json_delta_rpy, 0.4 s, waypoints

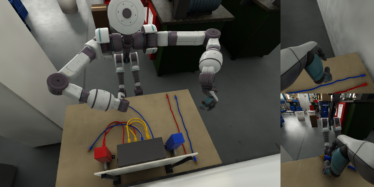R 414 -171 2, -23 -45 -86, -89 46 0, 16, tips 24 32 133, 25 84 135, 9 54 93. L 733 474 200, 48 -36 -80, 0 -91 41, 16, tips 24 -33 133, 26 -84 135, 9 -54 92. Base. Camera 1073 -98 1069, -54 13 -83, 19 98 3

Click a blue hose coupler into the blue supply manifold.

{"right": {"position": {"x": -0.1, "y": 0.0, "z": -4.0}, "rotation": {"roll": 0.0, "pitch": -0.1, "yaw": 0.1}, "index": {"index_x": 0.0, "index_y": -1.2, "index_z": -0.2}, "middle": {"middle_x": 0.0, "middle_y": 0.0, "middle_z": 0.1}}, "left": {"position": {"x": 0.0, "y": 0.2, "z": 0.1}, "rotation": {"roll": 0.0, "pitch": 0.2, "yaw": 0.0}, "thumb": {"thumb_x": 0.0, "thumb_y": -0.2, "thumb_z": 0.0}, "index": {"index_x": 0.0, "index_y": 0.1, "index_z": 0.0}, "middle": {"middle_x": 0.0, "middle_y": -0.1, "middle_z": -0.4}}, "base": {"forward": 0.2, "left": 0.1, "turn_left": 0.0}}
